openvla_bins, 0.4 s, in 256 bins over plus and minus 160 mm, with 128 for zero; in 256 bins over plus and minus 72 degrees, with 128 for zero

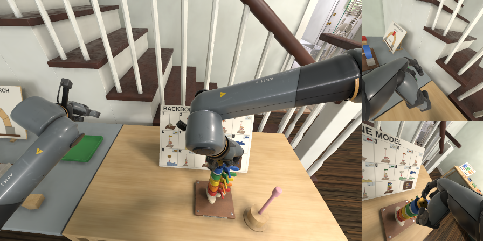R 122 136 491, -1 78 62, 84 -33 43, 10, tips 17 27 107, 25 63 108, 6 45 64, -14 42 57. L -326 -32 574, 43 9 90, 88 21 -43, 26, tips 17 -17 108, 27 -76 110, 6 -44 75, -13 -41 66. Base. Head 3 39. Camera 1422, 0 -77 -63

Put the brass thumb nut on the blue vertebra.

126 129 127 128 179 169 0 128 128 128 128 128 128 128 128 128 128 128 128 128 128 128 128 128 128 70 128 128 128 128 128 128 128 128 128 128 128 128 128 128 128 128 128
